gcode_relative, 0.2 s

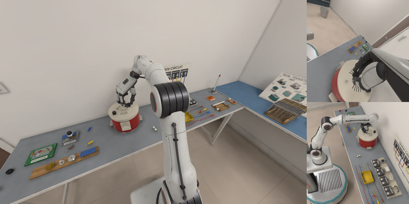R 613 68 229, 6 -1 -100, -21 98 -2, 17, tips 20 46 176, 34 84 177, 9 86 179, -15 61 80, -31 60 72. Camera 22 123 682, 73 -30 -61, -38 -92 0

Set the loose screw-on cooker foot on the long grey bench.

G91 G1 X0.7 Y39.4 Z10.6 A-0.4 B-3.0 C0.3 S2.2
M100 (thumb) 1.2 0.7 -0.9
